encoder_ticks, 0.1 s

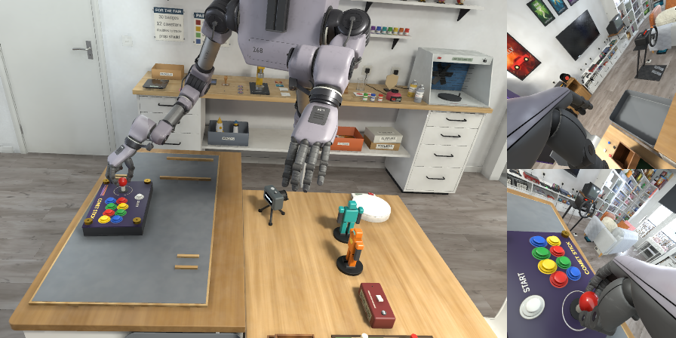R joints -24 27 95 -2 -42 50, 331 -476 978, 0 2 -100, 86 -51 -1, 28, tips 15 26 124, 22 69 125, 5 69 126, -12 41 58, -27 39 54. L joints 40 -3 105 -3 -108 -1, 589 255 1362, 0 0 -100, -100 0 0, 96, tips 15 12 123, 26 -105 124, 5 -106 125, -16 -106 122, -40 -102 103. Torso joints 747. Base. Camera 1241 411 1723, -81 -32 -48, -40 91 7
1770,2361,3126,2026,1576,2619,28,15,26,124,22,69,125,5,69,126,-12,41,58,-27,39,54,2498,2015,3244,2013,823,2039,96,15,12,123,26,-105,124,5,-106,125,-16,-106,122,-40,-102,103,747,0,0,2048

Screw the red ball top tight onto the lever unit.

1835,2276,3098,1852,1387,2896,14,16,32,123,22,65,125,5,66,125,-11,41,58,-27,39,53,2499,2015,3243,2013,823,2039,96,15,12,123,26,-105,124,5,-106,125,-16,-106,122,-40,-102,103,747,0,0,2048
